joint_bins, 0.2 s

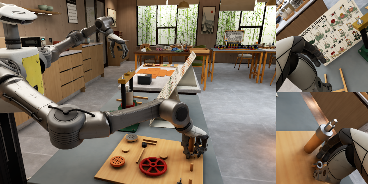R joints 54 52 -46 72 66 -55 8, 808 -382 26, 0 0 -100, 95 30 0, 27, tips 15 30 134, 25 72 136, 7 74 136, -11 43 71. L joints 76 89 -46 106 -83 74 -160, 553 303 333, 0 0 -100, -94 34 0, 49, tips 13 -18 134, 25 -83 136, 7 -84 135, -11 -43 71. Torso joints 596. Base. Camera 508 -1041 492, 12 95 -29, 99 -13 -1

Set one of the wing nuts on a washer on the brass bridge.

128 128 128 128 128 128 128 43 129 130 128 128 123 128 128 125 128 128 128 128 128 128 128 128 128 128 128 119 128 128 128 128 128 128 128 128 128 128 128 128 128 128 128 128
